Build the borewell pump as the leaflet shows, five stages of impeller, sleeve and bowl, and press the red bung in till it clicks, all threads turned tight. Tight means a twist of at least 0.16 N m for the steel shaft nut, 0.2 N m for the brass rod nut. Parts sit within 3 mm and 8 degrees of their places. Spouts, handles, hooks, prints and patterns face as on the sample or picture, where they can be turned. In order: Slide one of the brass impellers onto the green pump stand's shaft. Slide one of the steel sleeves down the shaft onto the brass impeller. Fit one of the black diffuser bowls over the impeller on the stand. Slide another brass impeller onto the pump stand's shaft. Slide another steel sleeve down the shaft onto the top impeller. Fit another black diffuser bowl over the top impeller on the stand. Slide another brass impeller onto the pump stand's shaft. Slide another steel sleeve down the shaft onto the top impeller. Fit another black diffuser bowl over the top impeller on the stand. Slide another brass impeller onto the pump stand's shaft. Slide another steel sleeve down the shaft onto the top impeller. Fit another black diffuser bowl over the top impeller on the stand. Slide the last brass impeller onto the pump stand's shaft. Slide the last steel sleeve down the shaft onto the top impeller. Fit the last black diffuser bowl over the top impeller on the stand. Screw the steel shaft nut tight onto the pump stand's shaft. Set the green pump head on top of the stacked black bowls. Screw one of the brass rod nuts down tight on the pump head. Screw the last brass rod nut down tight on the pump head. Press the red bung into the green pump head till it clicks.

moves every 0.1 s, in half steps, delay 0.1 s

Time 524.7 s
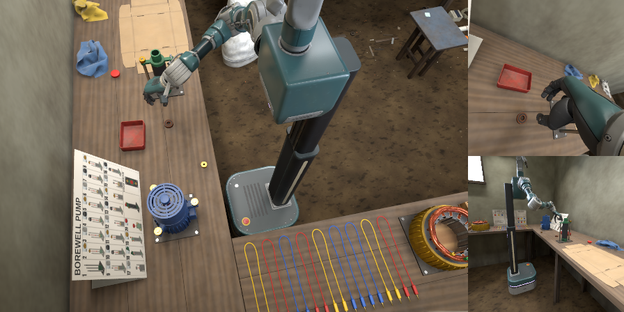C565 R438770430499600500402499520036t514522625i524572626m506572625r490540565l478539559e512720493

R567544434499462498500
R567540434499462498500
R569538435498462501500
R570540437498462501500e514506496
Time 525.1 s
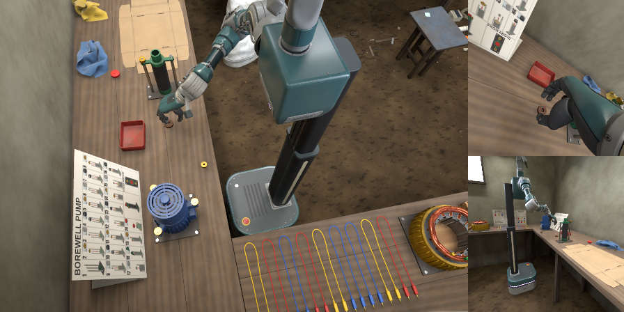C565 R452779417500600500400500493036t514522625i524572626m506572625r490540565l478539559e517723492

R568542438500462500500
R564542436500462500500
R564542436500462500500
R561544438500462500500
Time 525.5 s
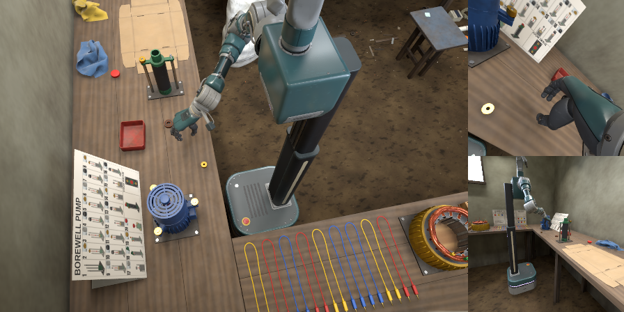C565 R465788404500600500406500466036t514522625i524572626m506572625r490540565l478539559e519727489

R557546440499464498500
R547542446497470499500
R537534457498476501500
R526524470500482500500
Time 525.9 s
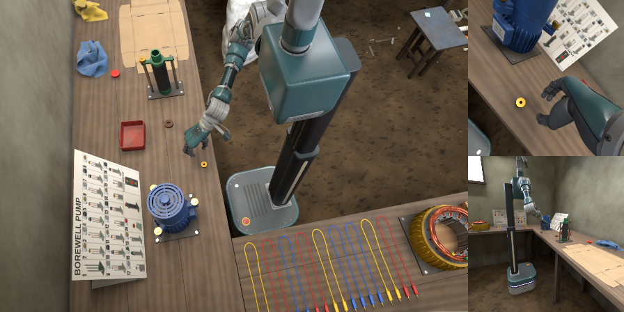C565 R475796393500600500416500446036t514522625i524572626m506572625r490540565l478539559e520731484

R516516481500488500500
R508508490
hold
hold
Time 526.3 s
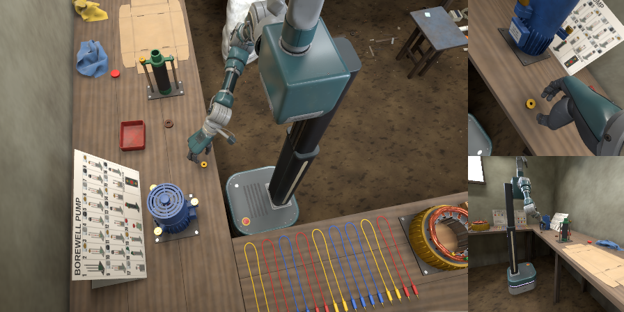C565 R477799390500600500419500441036t514522625i524572626m506572625r490540565l478539559e520732483

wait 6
R501506495
R504512491
R508522486
R512530481e504514484
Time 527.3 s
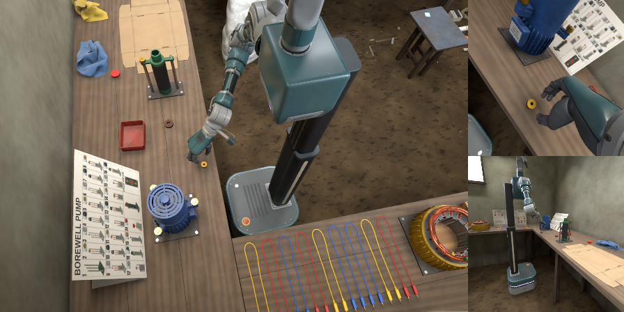C565 R477800389500600500419500441036t514522625i524572626m506572625r490540565l478539559e521733481

R513536478
R509536483
R507530489
R504522495
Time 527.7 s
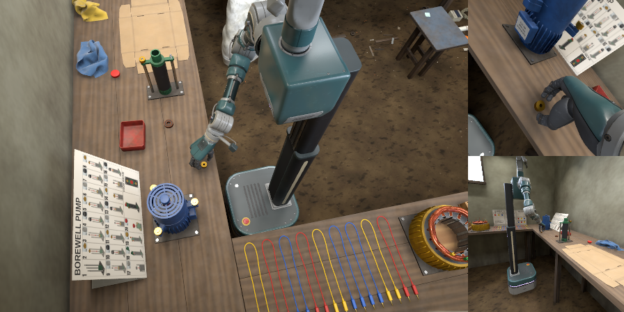C565 R479808386500600500419500441036t514522625i524572626m506572625r490540565l478539559e522736477

R502516496
R502510499
hold
Ri500501500
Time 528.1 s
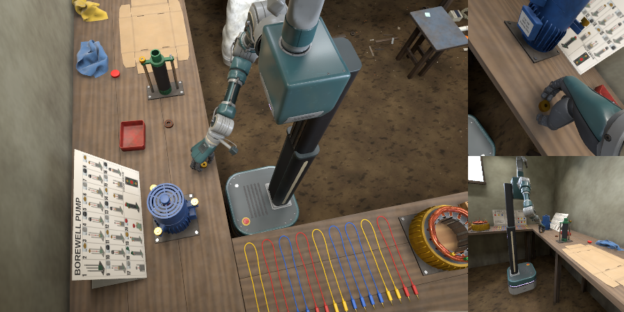C565 R480810386500600500419500441036t514521624i524572626m506572625r490540565l478539559e522737476

Rt501500500
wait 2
R500502500t502501500
R500500500
R500498500
R501494502
Rt499500500
hold
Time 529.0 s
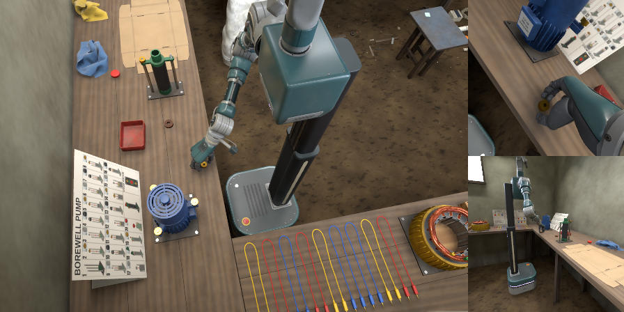C565 R479809386500600500419500441035t516522624i524572626m506572625r490540565l478539559e522736477

hold
R501500497t500503500i500496500m500497500
Rt500505500i500494500m500495500
Rt500505500i500494500
Rt500505500i500494500m500495500
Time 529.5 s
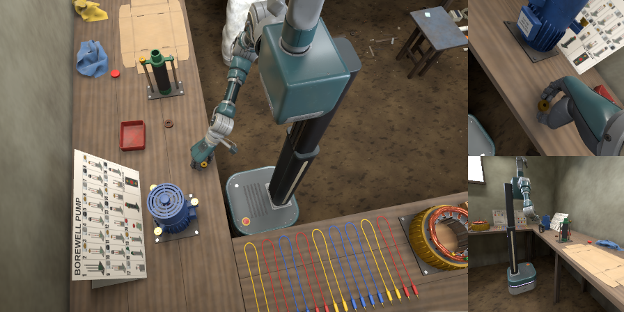C565 R479809386500600500419500441026t515526624i524567626m506568625r490540565l478539559e522737477

Rt500504500i500494500m500495500
Rt500504500i500494500m500495500
Rt500499500i500499500m500495500
Rt500505499i499497499m500498499
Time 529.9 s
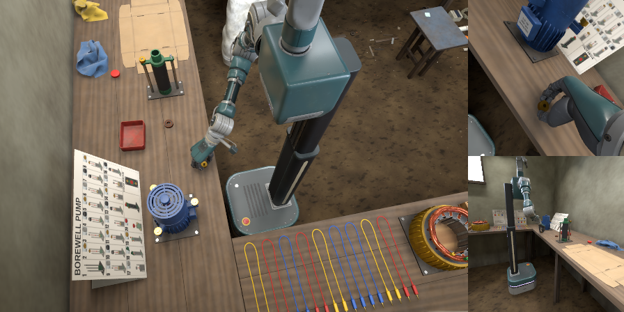C565 R479809386500600500419500441020t515528625i524562626m506563626r490540565l478539559e522737477

Rt501515496i499493498m500496498r500500498l501500498
Rt501519494i499492497m500495497r500500497
Rt501517495m500494497l501501497
Ri498490497m500491497r500500497
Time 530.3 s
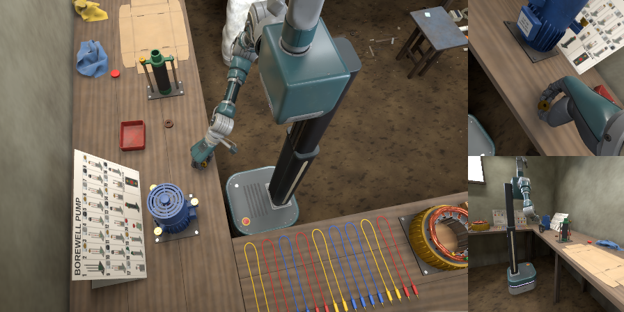C565 R479809386500600500419500441017t515531624i524562625m506564625r491540563l479539557e522737477

Rt502516495r500500497l501500498
Rl500500498
Rr500500497l500500498
hold
Rr499501497l500501498
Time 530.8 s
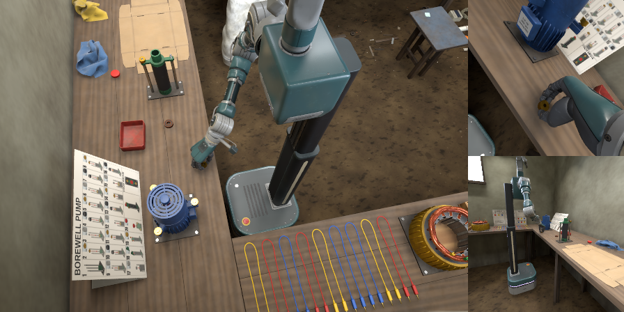C565 R479809386500600500419500441017t515531624i524561626m507563625r490540559l479540554e522737477

hold
hold
R502496499r500501499l500501498
R502490499
R502480499500498500500
